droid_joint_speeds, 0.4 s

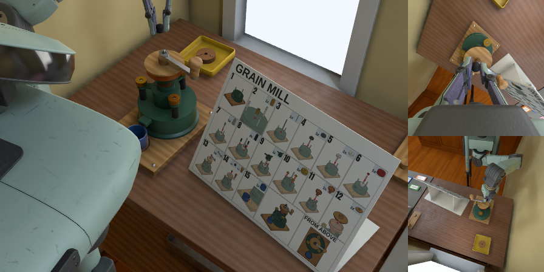R joints -59 116 67 87 64 111 117, 695 79 299, 0 0 -100, 42 -91 0, 16. Torso joints 612. Base. Camera -173 -460 1004, 61 30 -73, 44 -90 -1

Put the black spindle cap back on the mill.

[-0.04, -0.01, -0.06, 0.15, -0.05, -0.01, -0.08, 0.92, 0.000, 0.000, 0.000, 0.000]
